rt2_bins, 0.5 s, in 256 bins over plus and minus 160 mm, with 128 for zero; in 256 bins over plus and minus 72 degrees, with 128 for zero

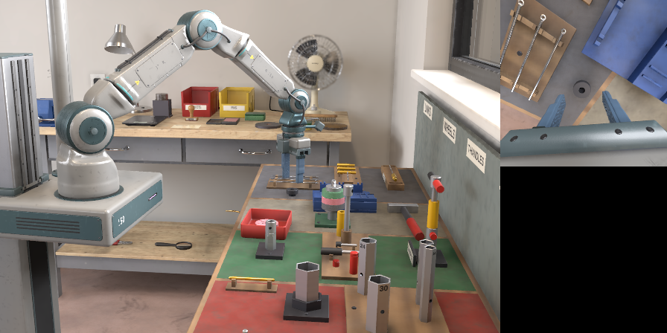R 502 407 61, 0 -1 -100, 68 -73 0, 61. Base. Camera 755 -1314 522, -21 95 -24, 98 22 0

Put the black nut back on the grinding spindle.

0 128 130 128 128 129 129 114 128 128 128
